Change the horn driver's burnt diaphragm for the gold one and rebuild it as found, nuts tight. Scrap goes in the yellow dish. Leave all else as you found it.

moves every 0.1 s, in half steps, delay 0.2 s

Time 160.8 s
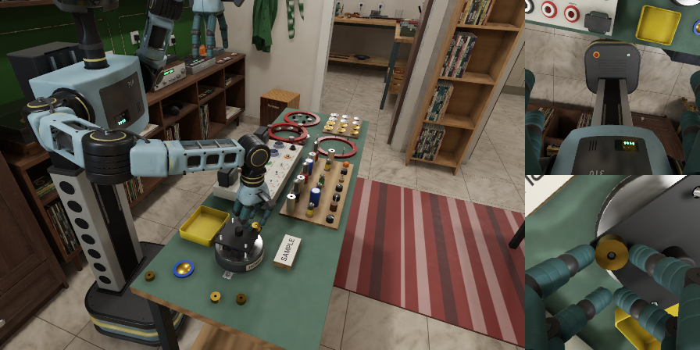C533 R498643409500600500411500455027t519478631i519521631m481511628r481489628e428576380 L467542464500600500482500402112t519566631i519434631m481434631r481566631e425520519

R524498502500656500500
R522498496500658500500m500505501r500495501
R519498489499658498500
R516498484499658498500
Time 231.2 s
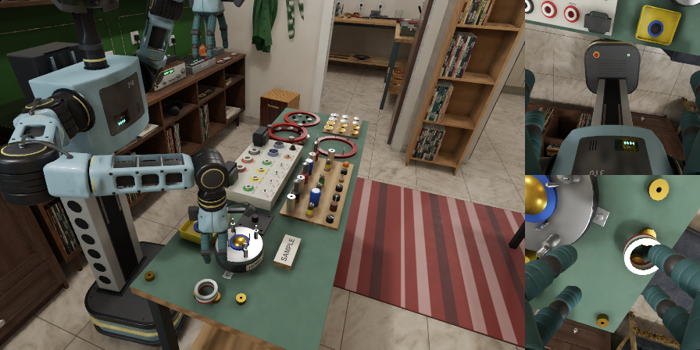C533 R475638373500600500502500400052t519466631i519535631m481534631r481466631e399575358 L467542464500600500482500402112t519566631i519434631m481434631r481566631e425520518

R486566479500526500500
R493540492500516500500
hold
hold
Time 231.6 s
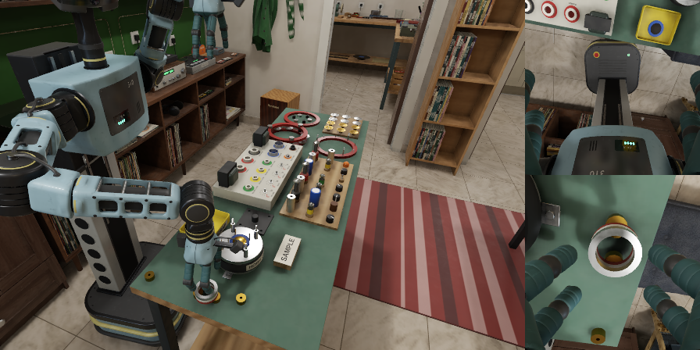C533 R471651366500600500482500402052t519466631i519535631m481534631r481466631e397577357 L467542464500600500482500402112t519566631i519434631m481434631r481566631e425520519

hold
R499498503
R499502503
R499520503
R499540503
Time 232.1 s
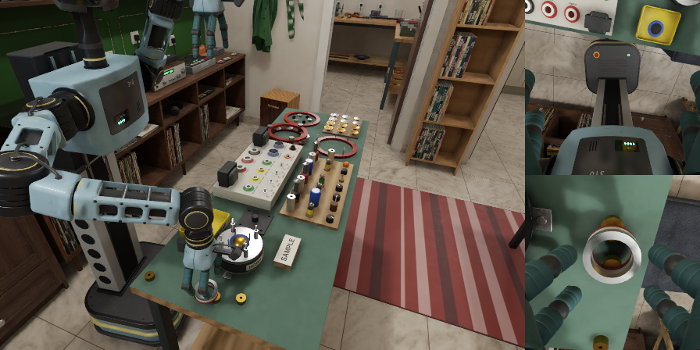C533 R471652366500600500480500402052t519466631i519535631m481534631r481466631e397577357 L467542464500600500482500402112t519566631i519434631m481434631r481566631e425520519

R499552503
R499554503
R499542503
R497530503
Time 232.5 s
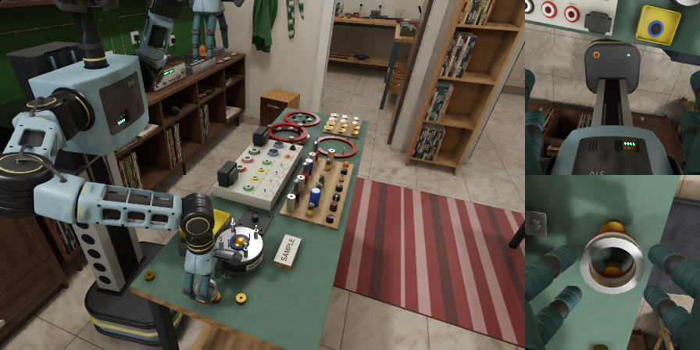C533 R471658366500600500480500402052t519466631i519535631m481534631r481466631e399580358 L467542464500600500482500402112t519566631i519434631m481434631r481566631e425520519

hold
hold
hold
Rt500505500i500495500m500495500r500505500
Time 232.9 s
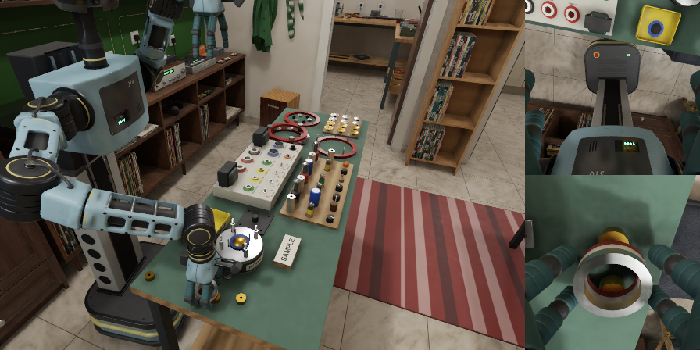C533 R471664366500600500480500402052t519466631i519535631m481534631r481466631e400581358 L467542464500600500482500402112t519566631i519434631m481434631r481566631e425520519

hold
Ri500495500m500495500
Rt500504500i500495500m500495500r500504500
Rt500504500i500495500m500495500r500504500
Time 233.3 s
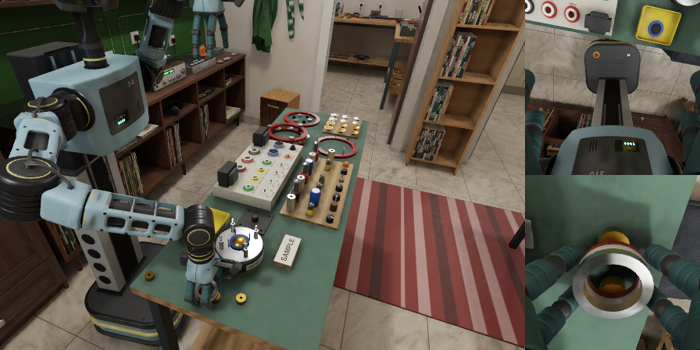C533 R471664366500600500480500402044t519471631i519530631m481530631r481470631e400581358 L467542464500600500482500402112t519566631i519434631m481434631r481566631e425520519

Rt500499500i500495500m500499500r500504500
Rt500501500i500498500m500499500r500501500
Rt500504499i500493498m500493498r500506499
Rt500507499i500492498m500491498r500507499
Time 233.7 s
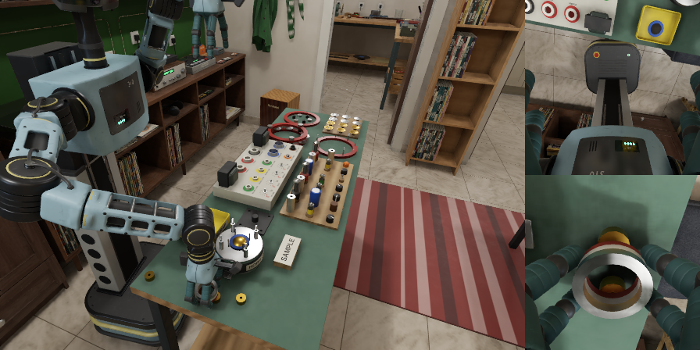C533 R471664366500600500480500402041t519471631i519528632m481528631r481472631e400581358 L467542464500600500482500402112t519566631i519434631m481434631r481566631e425520519

R499490503t500506499
R499480503m500493499r500507498
R499470503
R498466501
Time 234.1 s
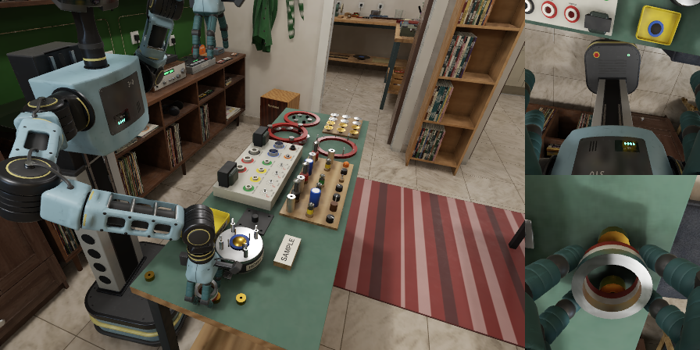C533 R471663366500600500480500402039t519472631i519527631m481527631r481472631e399581358 L467542464500600500482500402112t519566631i519434631m481434631r481566631e425520519

R498472501
hold
hold
hold
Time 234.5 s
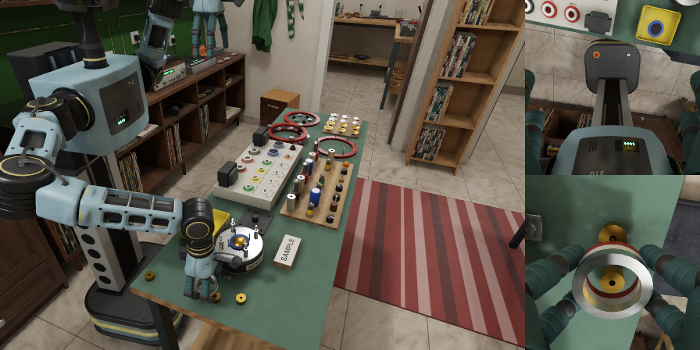C533 R471658366500600500480500402039t519472631i519527631m481527631r481472630e398580357 L467542464500600500482500402112t519566631i519434631m481434631r481566631e425520519

hold
R499476504498492501500
R501450508498484501500
R506418517500474500500
R512400530500466500500
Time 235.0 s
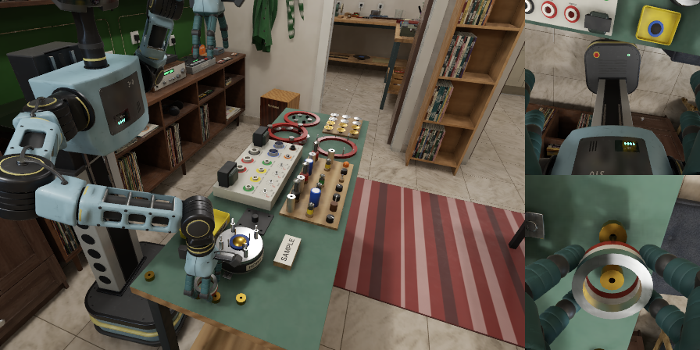C533 R471656366500600500484500401039t519473631i519527631m481527631r481472630e398579357 L467542464500600500482500402112t519566631i519434631m481434631r481566631e425520519

R523396553500460500500
R535402575500456500500e539462520
R547422598500456500500e557468531
R554446612500454500500e574476542
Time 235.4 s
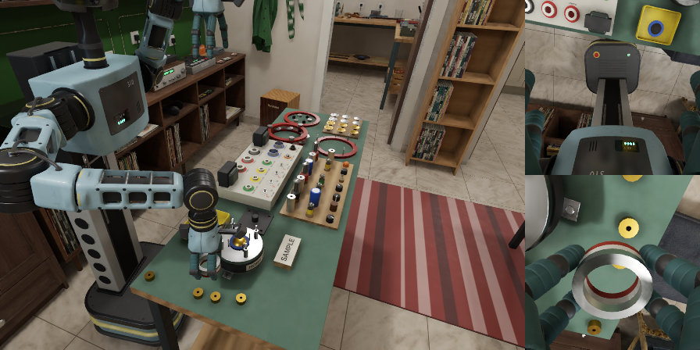C533 R474640373500600500504500400039t519473631i519527631m481527631r481472630e400574358 L467542464500600500482500402112t519566631i519434631m481434631r481566631e425520519

R556476618500456500500e581488550
R555500614500458500500e581498554
R545520597500464500500e568506550
R532532574500470500500e553512541
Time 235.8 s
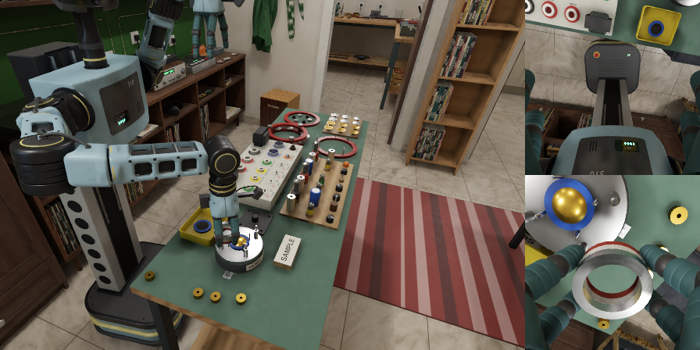C533 R484634391500600500529500404039t519473631i519527631m481527631r481472630e412571365 L467542464500600500482500402112t519566631i519434631m481434631r481566631e425520519

R518526545
hold
hold
R499500503
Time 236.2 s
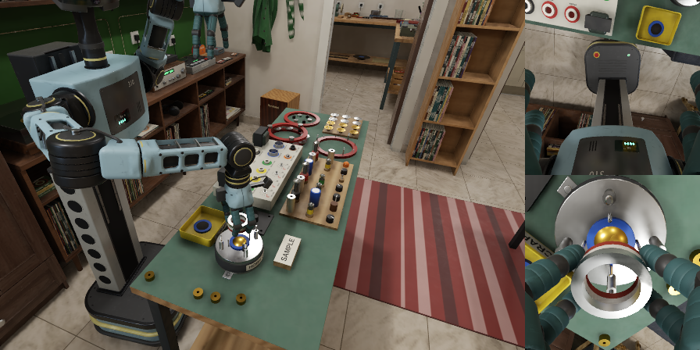C533 R489638400500600500541500409039t519473631i519527631m481527631r481472630e419572371 L467542464500600500482500402112t519566631i519434631m481434631r481566631e425520519

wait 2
R499498503
R499500503
R498516501
R498534501
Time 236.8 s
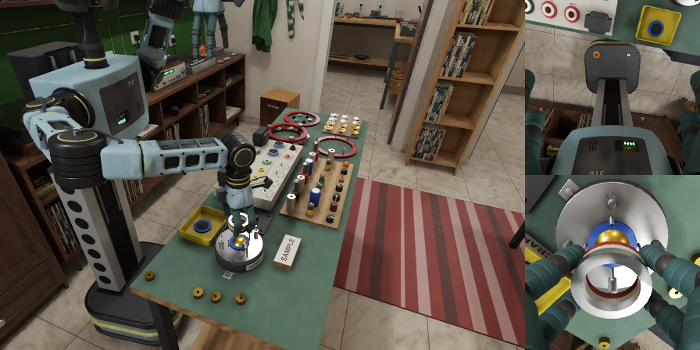C533 R489638400500600500542500409039t519473631i519527631m481527631r481472630e419572371 L467542464500600500482500402112t519566631i519434631m481434631r481566631e425520519

R496546501
R496546501
R499536503
R499526503
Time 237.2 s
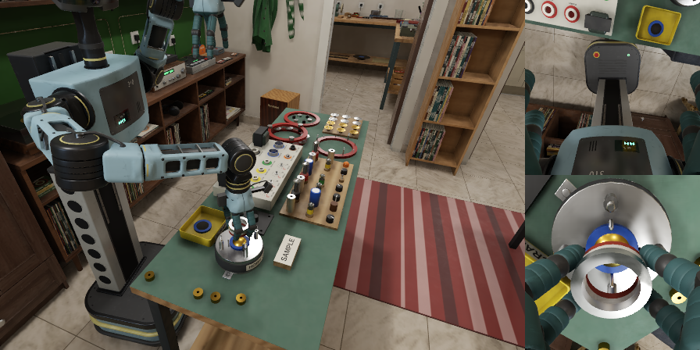C533 R489644400500600500541500409039t519473631i519527631m481527631r481472630e419575371 L467542464500600500482500402112t519566631i519434631m481434631r481566631e425520519

R499518503
R498516501
R496516501
R496516501
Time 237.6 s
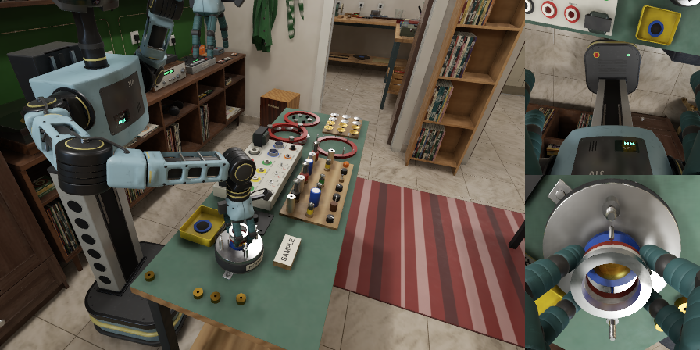C533 R489648400500600500542500409039t519473631i519527631m481527631r481472630e420577371 L467542464500600500482500402112t519566631i519434631m481434631r481566631e425520519

R499516503
R499516503
hold
hold
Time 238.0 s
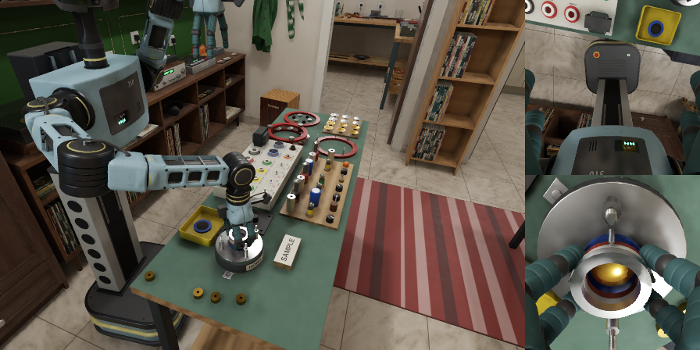C533 R489651400500600500541500409039t519473631i519527631m481527631r481472630e420578371 L467542464500600500482500402112t519566631i519434631m481434631r481566631e425520519

hold
Rt500504499i500494499m500495499r500505499
Rt500501500i500498500m500498500r500502500
Rt500499500i500501500m500501500r500499500
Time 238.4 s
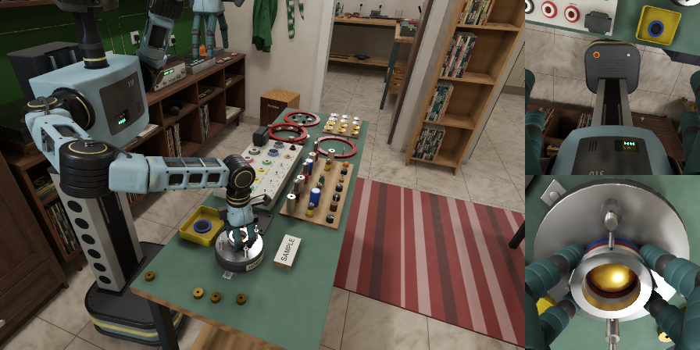C533 R489652400500600500541500409042t519471631i519529631m481529631r481471631e420578371 L467542464500600500482500402112t519566631i519434631m481434631r481566631e425520519

Rt500497500i500503500m500503500r500497500
Rt500495500i500505500m500505500r500495500
Rt500494500i500506500m500506500r500494500
Rt500496500i500504500m500504500r500496500
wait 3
R499494503r500500501
R499476503
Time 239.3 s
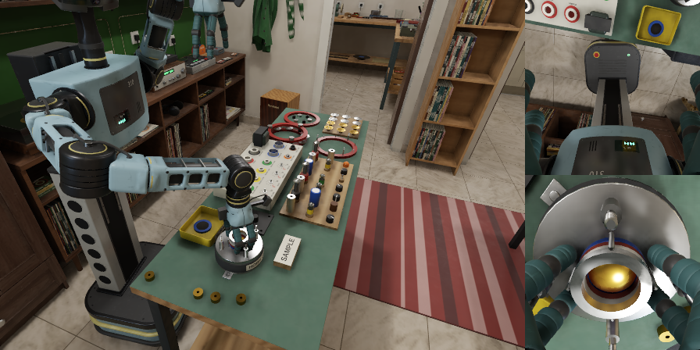C533 R489653400500600500541500409052t519466631i519534631m481534631r481466630e420578371 L467542464500600500482500402112t519566631i519434631m481434631r481566631e425520519

R499454503t499500500
R499426503500510500500
R501408510500524500500t500506500i500494500m500494500r500506500
R506412536500562500500t500501501i500498500m500498500r500502500e512462515
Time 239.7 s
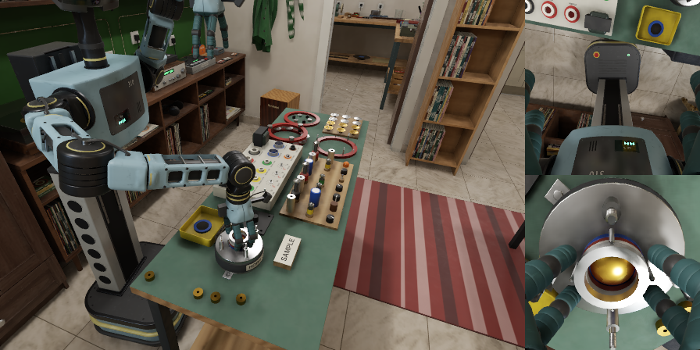C533 R489647400500600500541500409052t518466631i519534631m481534631r481466631e419576371 L467542464500600500482500402112t519566631i519434631m481434631r481566631e425520519

R515428567500598500500t500505500i500492499m500492499r500508499e529464534
R524452591500626500500t500505500i500495500m500495500r500505500e546472554
R529474606500636500500i500495500m500495500r500505500e550482563
R530496610500640500500t500505500i500495500m500496500r500505500
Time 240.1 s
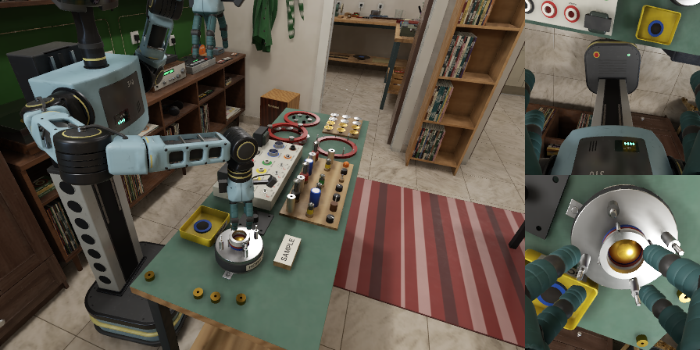C533 R491634408500600500497500400041t519471631i519528631m481528631r481472631e423570375 L467542464500600500482500402112t519566631i519434631m481434631r481566631e425520519

R528512611499640498500t500501500i500497500m500498500r500503500
R527530607499642498500t500505499i500492498m500493498r500508498
R523546602499642498500t500502500i500498500m500498500r500503500
R521564590501642497500t500505499i500494498m500494499r500507498
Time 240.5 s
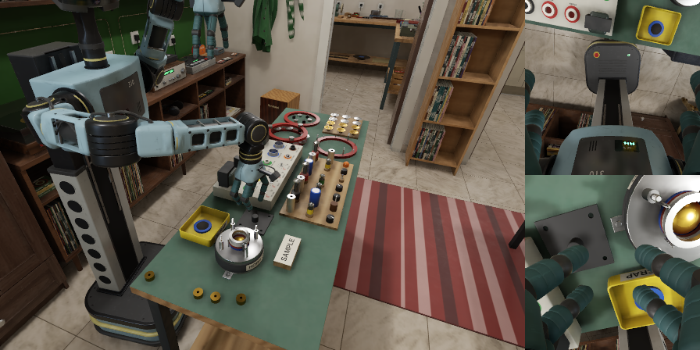C533 R496635425500600499427499432032t519475631i519523631m481524630r481477631e431570386 L467542464500600500482500402112t519566631i519434631m481434631r481566631e425520519

R518578576501638497500t500500501i500502501m500501501r500498501
R512584553501628497500m500502501
R507580533499610498500r500496501
R502554516499574498500
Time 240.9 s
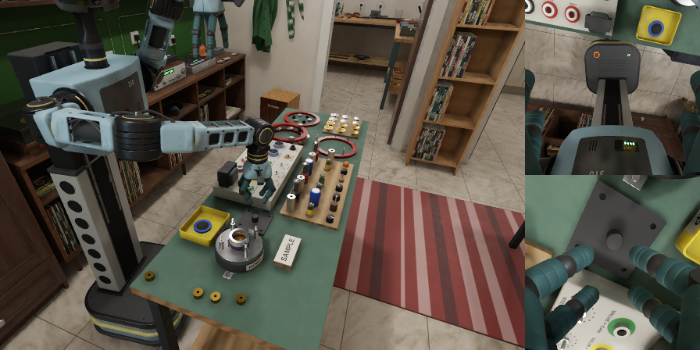C533 R500647438499600500400499503028t519478631i519521631m481521631r481479631e437576398 L467542464500600500482500402112t519566631i519434631m481434631r481566631e425520519

R498528507499540498500
hold
hold
R498498501502500499500
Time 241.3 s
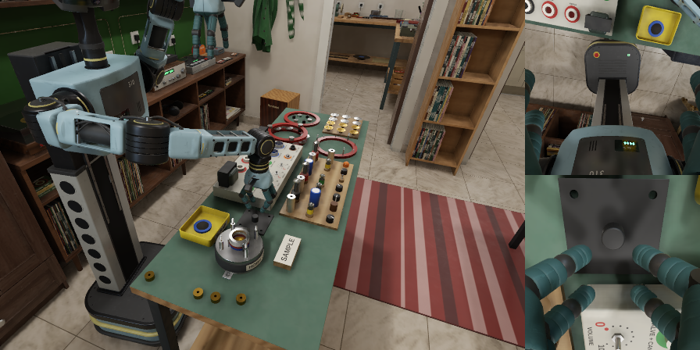C533 R500654440500600499407500536030t519477631i519523631m481523631r481477631e438579401 L467542464500600500482500402112t519566631i519434631m481434631r481566631e424520519

hold
R498508501
R498526501500498500500
R497538499
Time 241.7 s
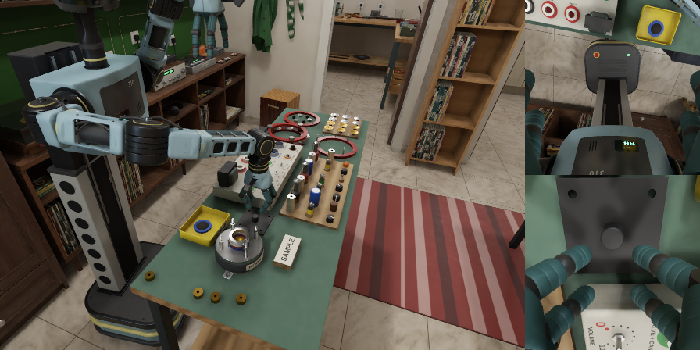C533 R500654441500600500407500536030t519477631i519523631m481523631r481477631e438579400 L467542464500600500482500402112t519566631i519434631m481434631r481566631e425520519

R498542501
R498538501
R498528501
R496518501
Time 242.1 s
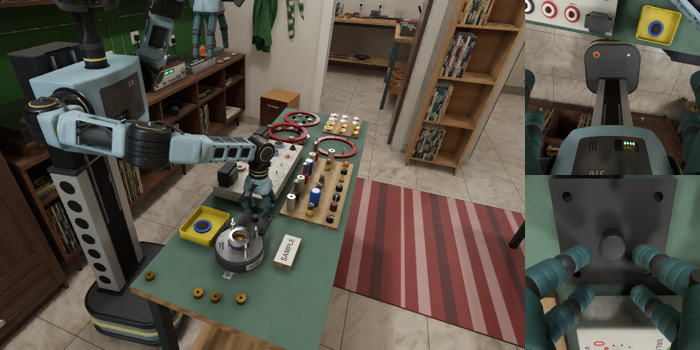C533 R501661440500600500406500535030t519477631i519523631m481523631r481477631e438583402 L467542464500600500482500402112t519566631i519434631m481434631r481566631e425520519

hold
R498502501
hold
Rt500506500i500495500m500495500r500505500
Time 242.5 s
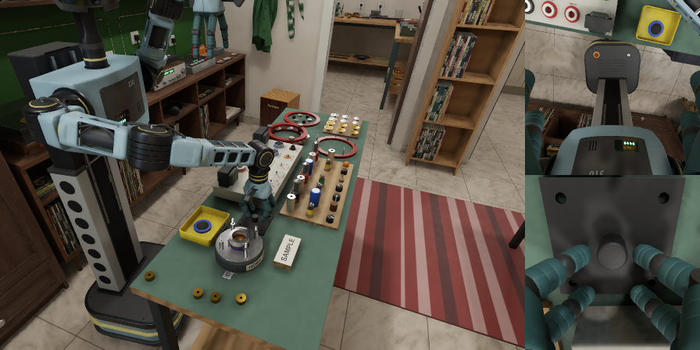C533 R500663440500600500406500535030t519477631i519523631m481523631r481477631e438584402 L467542464500600500482500402112t519566631i519434631m481434631r481566631e425520519

hold
Rt500506500i500495500m500495500r500505500
Rt500504500i500495500m500495500r500505500
Rt500506498i500493498m500493498r500507498
Rt500513494i500481492m500482492r500518492
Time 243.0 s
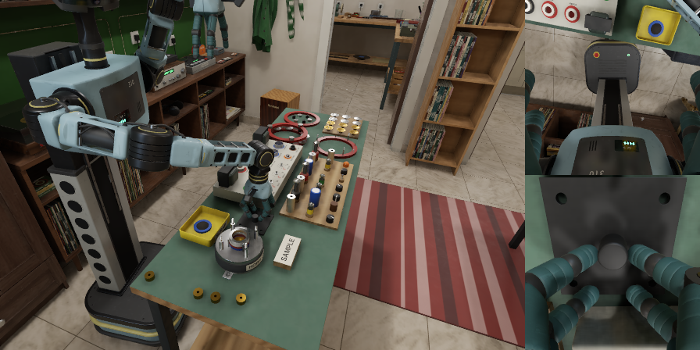C533 R500663440500600500406500535020t519483632i519518631m481518631r481482631e438584402 L467542464500600500482500402112t519566631i519434631m481434631r481566631e425520519

R498494501t500517492i500475488m500478489r500522489
R498486501t500514494i500478490m500486493r500514493
R498476501t500513495i500479491m500492497r500508497
R496468501i500480491m500493497r500507497e499478496
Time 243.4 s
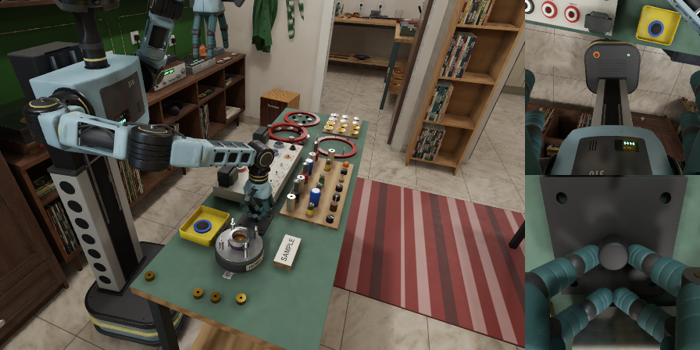C533 R500663440500600500406500535015t519486630i519517631m481506626r481494626e438584402 L467542464500600500482500402112t519566631i519434631m481434631r481566631e425520519

R496470501t500512496i500481492
R496478501m500494497r500506497
Rt500511496i500482493m500495498r500505498
Rt500510497i500484494m500496499r500504499
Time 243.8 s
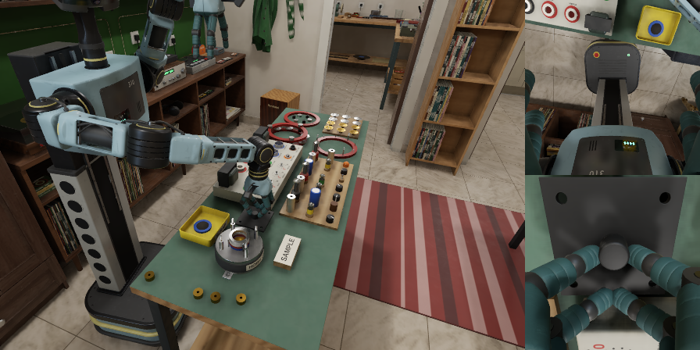C533 R500659440500600500406500535016t519485631i519517631m481506627r481494627e438580401 L467542464500600500482500402112t519566631i519434631m481434631r481566631e424520519

Rt500509497i500486495m500498500r500502500
Rt500508497i500487495m500499499r500501499
R498494501t500506498i500489496m500501500r500499500
R498478501t500505498i500491497m500502501r500498501
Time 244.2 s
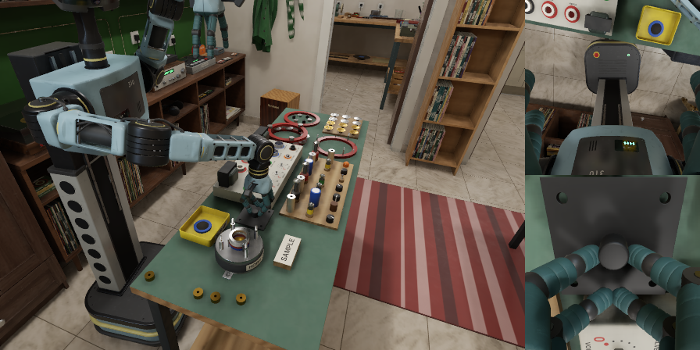C533 R500658440500600500406500535016t519485631i519517631m481507628r481493628e438580401 L467542464500600500482500402112t519566631i519434631m481434631r481566631e425520519

R498456501m500503501r500498501
R497430497m500502501
R495410491t500506498m500501500
R490396476t500507498i500489496m500498499r500501499
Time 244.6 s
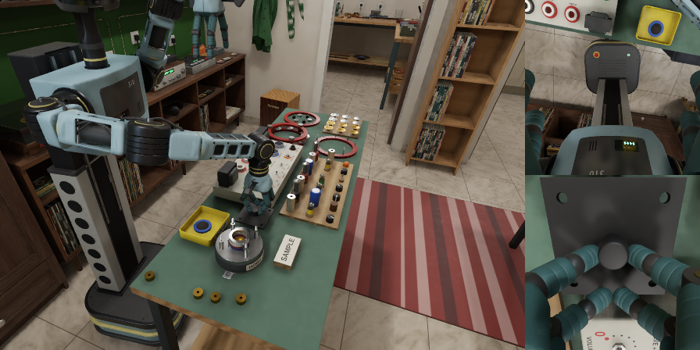C533 R501654440500600500406500535017t519484631i519517631m481509628r481492628e438578400 L467542464500600500482500402112t519566631i519434631m481434631r481566631e424520519

R486390460i500488496r500502499
R479400435m500497499
R473418412
R469448392m500499500
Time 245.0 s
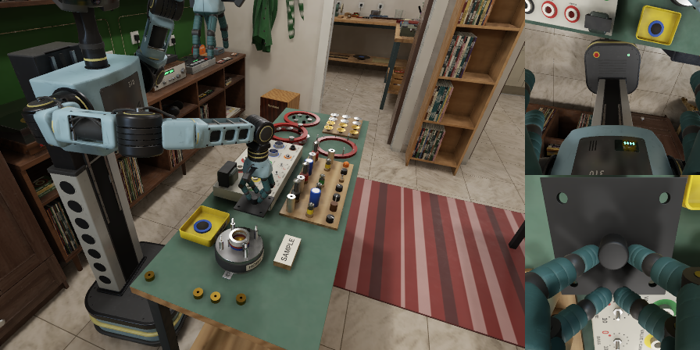C533 R499638436500600500406500535017t519485631i519517631m481508628r481492628e435569394 L467542464500600500482500402112t519566631i519434631m481434631r481566631e425520519

R467474382
R468500384t500506498i500490497m500501501r500499501
R470518396i500491497m500502501
R476532419r500498501
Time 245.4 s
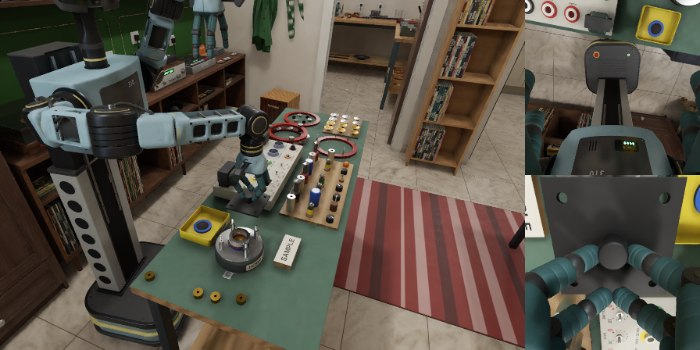C533 R495630419500600500406500535016t519484631i519517631m481507628r481492628e427566380 L467542464500600500482500402112t519566631i519434631m481434631r481566631e425520519

R482536443498498501500t500505498i500492497m500502500
R489528468
Rm500502500r500499500
Rt500506498i500490497m500499500r500501500
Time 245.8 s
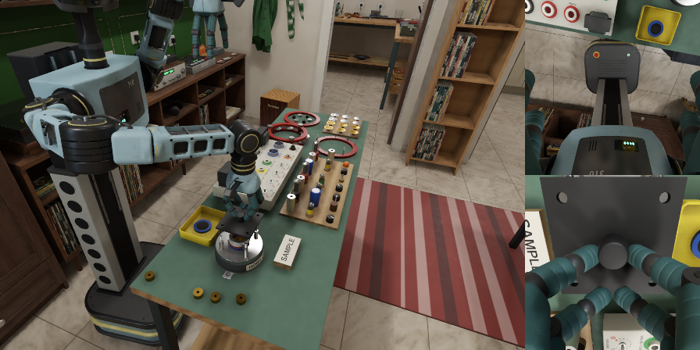C533 R491635406500600500406500534017t519484631i519517631m481509629r481491629e422569374 L467542464500600500482500402112t519566631i519434631m481434631r481566631e425520519

Rt500508498i500487496m500496499r500503499
Rt500509497i500486495m500495498r500505498
Rt500508497
R497500503t500506498i500489496m500501500r500499500
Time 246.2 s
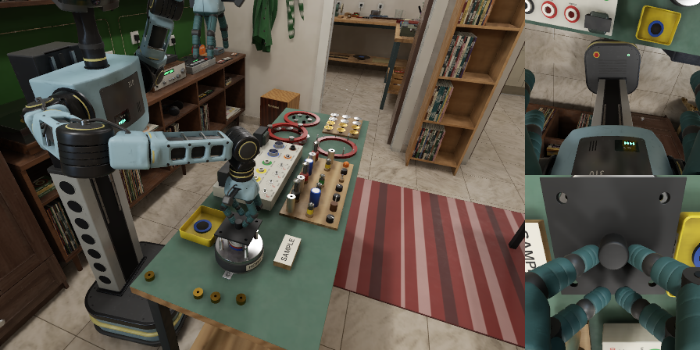C533 R491636404500600500406500534016t519485631i519517631m481508628r481492628e421569374 L467542464500600500482500402112t519566631i519434631m481434631r481566631e425520519

R497504503t500505498i500491497m500503501r500497501
R497510503i500492497
R499514503t500504499m500503501r500497501e506500506
R499516503t500506498i500490496m500500501r500500499
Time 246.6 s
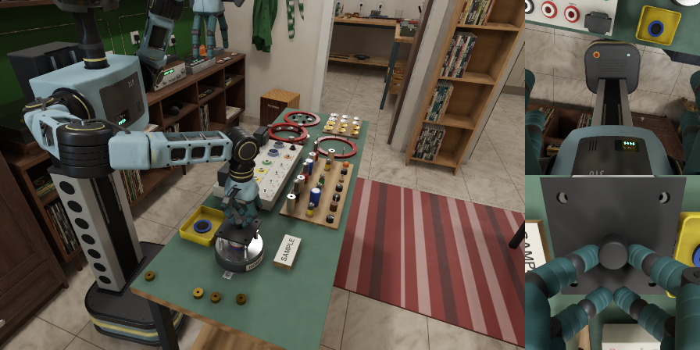C533 R490637405500600500406500534017t519484631i519517631m481509628r481491628e421569374 L467542464500600500482500402112t519566631i519434631m481434631r481566631e425520519

R499516503t500507498i500488496m500498499r500502499
R497514503m500497499r500503499
R499514503i500488496m500497499
R499516503
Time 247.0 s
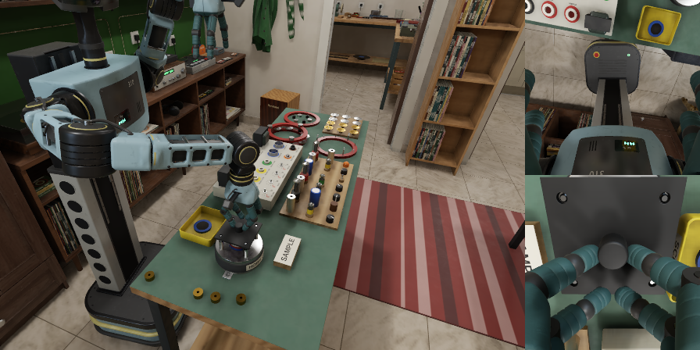C533 R491640405500600500406500534016t519484631i519517631m481508628r481492628e422570374 L467542464500600500482500402112t519566631i519434631m481434631r481566631e425520519

R498516501i500489496m500501500r500500501
R496512501t500506498i500491497r500499501
R497506503t500505498i500492497m500502501r500498501
Rm500503501r500497500
